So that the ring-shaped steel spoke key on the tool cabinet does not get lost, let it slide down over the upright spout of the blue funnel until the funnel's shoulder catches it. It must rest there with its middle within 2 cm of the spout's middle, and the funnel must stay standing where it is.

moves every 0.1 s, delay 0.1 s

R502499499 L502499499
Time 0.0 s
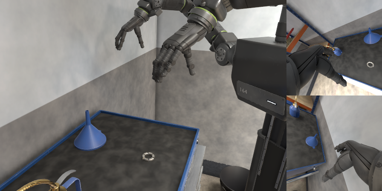C523 R489539470500600500408500460081t513490603i518589604m503590605r489590602l476588586e563503533 L520538374500600500592500540081t513510603i518411604m503410605r489410602l476412586e604491339

hold
Ri501500500r500491501l500498501
Rm501500500r500464495l502480506
Ri502500500m502500500r502447472l505455497
Rr502458456l506449473
Rr502482464l503470461
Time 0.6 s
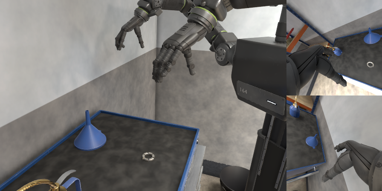C523 R489539470500600500408500460081t513490603i519589604m505590605r490541585l480552588e563503533 L520538374500600500592500540081t513510603i518411604m503410605r489410602l476412586e605491339

Rl501491470
Rl500500489
Ri500499500r500501496l501500496
R502502501498500501500t500506501i500492501m500494500
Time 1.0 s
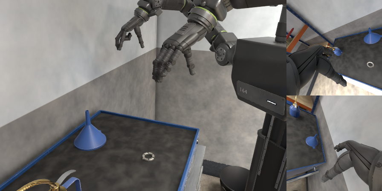C523 R489539470500600500408500460081t513489603i520589604m505590605r491533559l482532552e563503533 L520538374500600500592500540081t513510603i518411604m503410605r489410602l476412586e605491339

R502505502495499503500t500511501m500488500
R503512503491498505500t500508501i500493501m500488500
R504518504487497507500t500505500i500495500m500495500
R504525503483496508500t500505501i500497500m500499500l500500499
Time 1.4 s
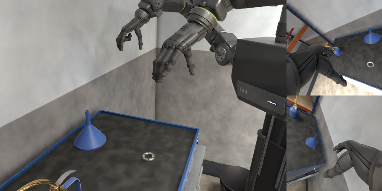C523 R489540471498600496409497459069t513499605i520581605m505579605r492534556l482533551e563506536 L520538374500600500592500540081t513510603i518411604m503410605r489410602l476412586e605491339

R505532501480495510500t501521500i500491500m500492499r500500498l500500498e502573534
R507539491479493511500t500504500i500499500m500498500r500499500l500500499e505568528 L501500500
R509545481480491512500t500515498i500492500m500491499r500500499l500500499
R512548468483490511500t499491499i500503499m500503500r500500501l500500501
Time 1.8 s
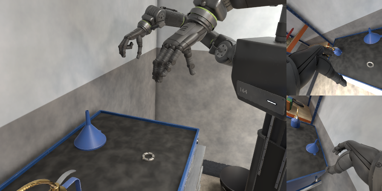C523 R489551471488595473413476458051t513510605i520574606m505574605r492533555l482533549e565529548 L520538374500600500592500540081t513510603i518411604m503410605r489410602l476412586e604491339

R514551459487490509500i500503500
R516549451492490507500t500489500i500505500
R515546445498491504500
R514541440504492502500
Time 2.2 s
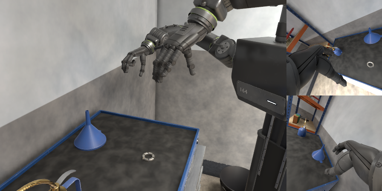C523 R493567457482589459421462452060t512503604i520576605m505576605r492534556l482533550e560539548 L520538374500600500592500540081t513510603i518411604m503410605r489410602l476412586e604491339

R513537437509493500500e441596459
R513532434514494498500
R514529431517494496500
R515526428520494494500e439548416
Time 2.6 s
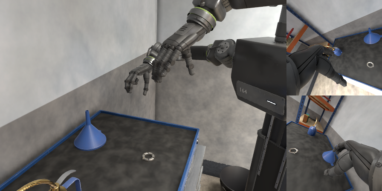C523 R496579439486593466424468443061t513502604i520576605m505576605r492534556l482533550e542568533 L520538374500600500592500540081t513510603i518411604m503410605r489410602l476412586e604492339

R516525427521494493500e443521415
R515524427520494493500e449497417
R515523428519495494500e455482420
R514522433516497495500e464475426
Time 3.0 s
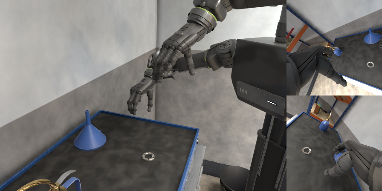C523 R500587419494598484426485435061t513502604i520576605m505576605r492534556l482533550e529573513 L520538374500600500592500540081t513510603i518411604m503410605r489410602l476412586e605491339

R513521440512498496500e474476435
R510519451508499497500e482476449
R508517464e489481464
R505512477e494487478
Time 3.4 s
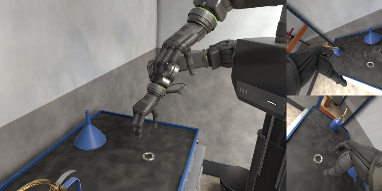C523 R505594400499600499428499431061t513502604i520576605m505576605r492534556l482533550e519566491 L520538374500600500592500540081t513510603i518411604m503410605r489410602l476412586e605491339

Re497492489
hold
R501501499
hold
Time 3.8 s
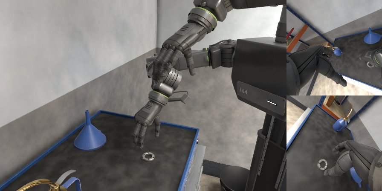C523 R506597394500600501428500431061t513502604i520576605m505576605r492534556l482533550e518562486 L520538374500600500592500540081t513510603i518411604m503410605r489410602l476412586e605491339

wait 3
R501499501
R502499501
hold
R502499501
hold
hold
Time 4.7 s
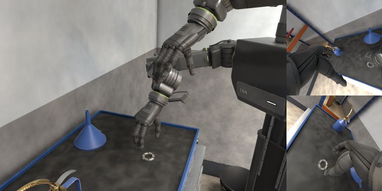C523 R506597394500600500428500431061t513502604i520576605m505576605r492534556l482533550e518562486 L520538374500600500592500540081t513510603i518411604m503410605r489410602l476412586e605492339

R501505500t500503500i500497500m500497500
R501511500t500504500i500499500m500498500e500499500
R501519501t500509500i500496500m500495500r500500498l500500498e500498501
R500524501t500501500i500499500m500499500r500500499l501500500e499494502
R500527501i500499500r500500501e500497501
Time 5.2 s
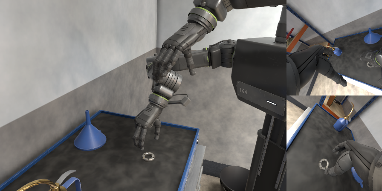C523 R506601394500600500428500431052t513508605i520573605m505572605r492534555l482533549e518562486 L520538374500600500592500540081t513510603i518411604m503410605r489410602l476412586e605491339

R500527501r500500501l500500501
R501524501500501500500
R502520501t500503500i500498500m500497500
R502515500t500504500i500496500m500496500
